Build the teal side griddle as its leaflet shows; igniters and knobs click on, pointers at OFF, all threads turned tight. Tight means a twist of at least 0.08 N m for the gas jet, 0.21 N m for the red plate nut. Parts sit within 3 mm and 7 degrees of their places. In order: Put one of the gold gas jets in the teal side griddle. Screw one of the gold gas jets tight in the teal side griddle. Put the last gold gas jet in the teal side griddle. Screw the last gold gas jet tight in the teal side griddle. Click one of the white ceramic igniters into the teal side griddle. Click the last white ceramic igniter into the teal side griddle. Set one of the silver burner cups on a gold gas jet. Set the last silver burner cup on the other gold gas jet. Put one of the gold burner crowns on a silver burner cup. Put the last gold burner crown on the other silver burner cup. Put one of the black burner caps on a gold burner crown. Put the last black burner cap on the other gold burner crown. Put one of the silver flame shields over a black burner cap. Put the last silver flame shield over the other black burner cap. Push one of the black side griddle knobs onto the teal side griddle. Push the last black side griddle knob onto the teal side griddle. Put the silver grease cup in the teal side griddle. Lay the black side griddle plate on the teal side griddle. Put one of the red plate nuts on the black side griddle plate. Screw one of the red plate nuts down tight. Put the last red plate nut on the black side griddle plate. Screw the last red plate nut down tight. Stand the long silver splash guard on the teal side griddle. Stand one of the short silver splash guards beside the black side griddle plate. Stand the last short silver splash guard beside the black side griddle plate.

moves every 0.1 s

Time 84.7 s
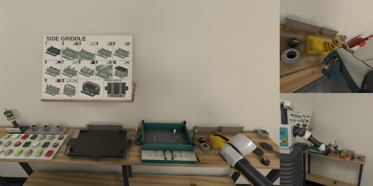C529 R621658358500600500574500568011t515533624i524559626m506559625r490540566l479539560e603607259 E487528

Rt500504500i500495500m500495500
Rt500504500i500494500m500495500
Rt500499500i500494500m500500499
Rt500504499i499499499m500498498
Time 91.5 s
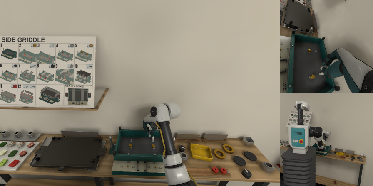C529 R510635379502600501422501563005t515536624i524553625m506557625r490542558l478541552e533621294 E487528

R458524499500481499500
R456523506500481500500
R455523513500482500500
R457521518500483500500t498507498m500494498r499501499
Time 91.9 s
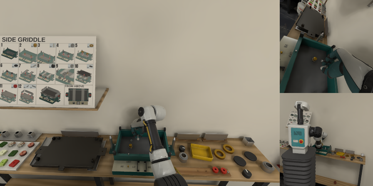C529 R493646382503600501409502541005t515536624i524553625m506557625r490542558l478541552e522617297 E487528

R464517517501486500500t498508497m500493497l500500499
R474510514501490500500r500501498
R486504508501495500500
R494500503
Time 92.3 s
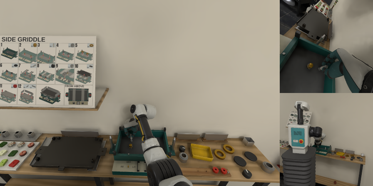C529 R484650387503600502404502529004t515536624i524553625m506557626r490543556l478541551e517607304 E487528

hold
hold
hold
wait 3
R500498498
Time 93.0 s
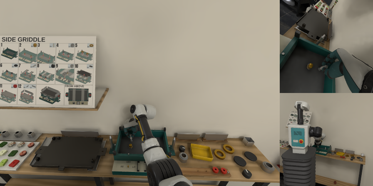C529 R484650388502600502404502529004t515536624i524553625m506557626r490543556l478541551e517607304 E487528

hold
hold
hold
R500499498501500502500
R502500498502500505500
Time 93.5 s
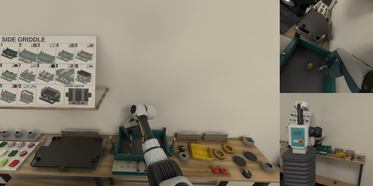C529 R484650387501600503404500529004t515536624i524553625m506557626r490543556l478541551e517607304 E487528

R502502497503500505500
R501503498502500503500
R500504499
R500505499
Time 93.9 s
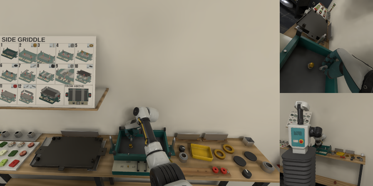C529 R484652387497600505405495529004t515536624i524553625m506557626r490543556l478541551e519610302 E487528

R499505498
R499504498t500508498
R499504499
R500502499
